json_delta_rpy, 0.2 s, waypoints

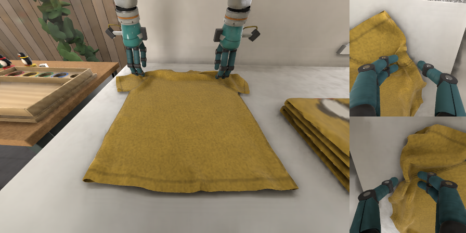R 651 -137 36, 20 0 -98, -98 -9 -20, 41, tips 0 -29 146, 12 28 147, -12 29 146. L 655 158 39, 21 1 -98, 97 -9 21, 40, tips 0 29 145, 12 -28 146, -12 -28 147. Base. Head 3 42. Camera 189 4 213, 74 4 -67, 5 -100 0

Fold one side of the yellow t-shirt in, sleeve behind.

{"right": {"position": {"x": -2.7, "y": -0.1, "z": 22.3}, "grip": 0.33, "thumb": {"thumb_x": 0.0, "thumb_y": -0.6, "thumb_z": -0.1}, "index": {"index_x": 0.0, "index_y": 0.7, "index_z": -0.1}, "middle": {"middle_x": 0.0, "middle_y": 0.0, "middle_z": 0.1}}, "left": {"position": {"x": -3.0, "y": 0.5, "z": 24.3}, "rotation": {"roll": -0.4, "pitch": 0.1, "yaw": -0.1}, "grip": 0.33, "thumb": {"thumb_x": 0.0, "thumb_y": 0.9, "thumb_z": -0.3}, "index": {"index_x": 0.0, "index_y": -0.2, "index_z": -0.1}, "middle": {"middle_x": 0.0, "middle_y": 0.0, "middle_z": -0.2}}, "base": {"forward": 0.5, "left": 0.1, "turn_left": 0.0}}
